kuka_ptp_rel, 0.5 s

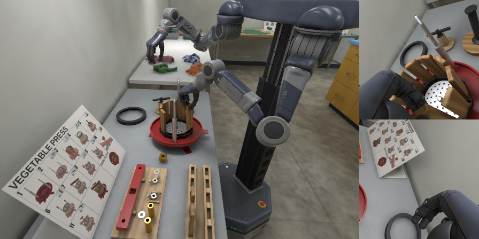R joints 94 69 -62 112 82 -86 -4, 397 -380 361, 0 0 -100, 97 26 0, 27, tips 15 26 125, 24 68 126, 6 68 125, -10 41 66, -21 39 60. L joints 19 44 -76 109 42 -77 8, 356 -80 221, 0 0 -100, -40 92 1, 7, tips 15 -35 124, 23 -57 125, 5 -56 125, -10 -43 56, -22 -42 51. Torso joints 638. Base. Camera 755 598 666, -38 -74 -55, -89 45 1

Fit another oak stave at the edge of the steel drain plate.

R: GRIP(27.4)
L: PTP_REL {A1 0.81, A2 -0.15, A3 -1.05, A4 -0.53, A5 0.07, A6 1.51, A7 -0.21}
L: GRIP(0.0)
